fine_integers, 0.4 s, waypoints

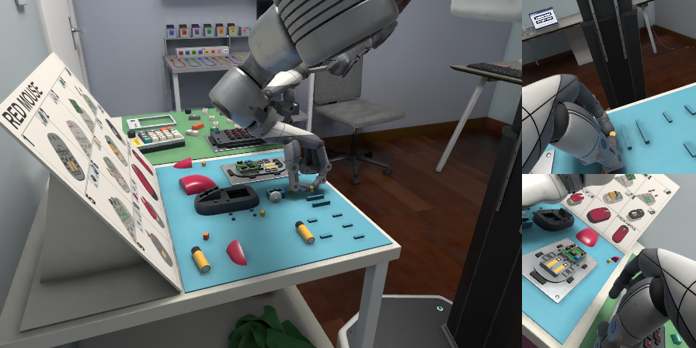R 476 -175 58, 11 13 -99, 85 50 16, 21, tips 15 25 122, 17 77 124, 7 47 81, -11 43 72. L 403 66 15, -21 29 -93, 91 42 -8, 0, tips 18 -39 123, 19 -59 124, 7 -47 74, -11 -44 66. Base. Camera 495 720 363, 1 -90 -44, -100 -1 0
47623,-17462,5786,15389,26916,2529,2081,1547,2485,12207,1740,7659,12368,671,4713,8069,-1078,4325,7177,40335,6645,1518,-15216,-23415,-1792,0,1779,-3938,12253,1941,-5938,12434,670,-4729,7435,-1054,-4445,6605,0,0,0

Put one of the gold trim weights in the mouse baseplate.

47604,-17431,5789,15387,26914,2513,2046,1563,2481,12203,1709,7653,12417,670,4698,8105,-1156,4326,7137,43451,2753,3104,-9394,-26929,-992,0,1773,-4298,12149,1924,-5614,12317,662,-4727,7422,-1052,-4447,6596,-2,0,-1
